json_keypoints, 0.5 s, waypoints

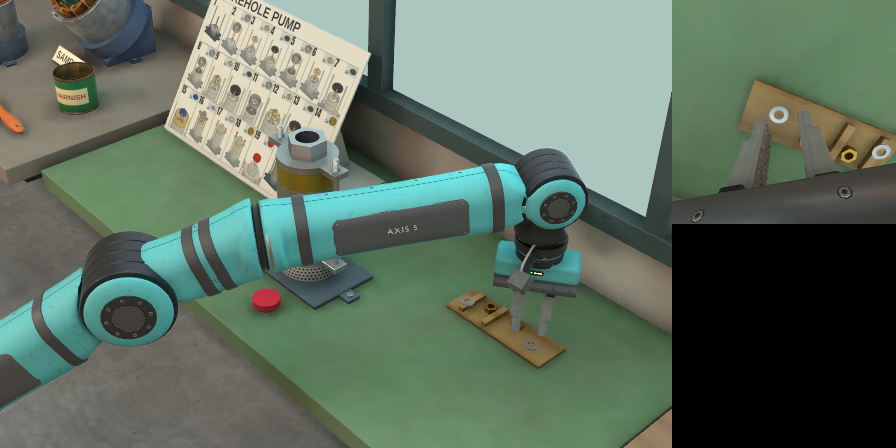R 965 -515 848, 0 0 -100, -63 78 0, 26. Camera 85 -1229 1779, 50 66 -57, 80 -60 0
{"arm": {"points": [964.5, -514.7, 968.4, 978.9, -532.7, 848.4, 950.3, -497.2, 848.3]}}

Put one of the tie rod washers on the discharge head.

{"arm": {"points": [970.2, -518.0, 937.8, 984.7, -536.0, 817.9, 956.1, -500.6, 817.7]}}
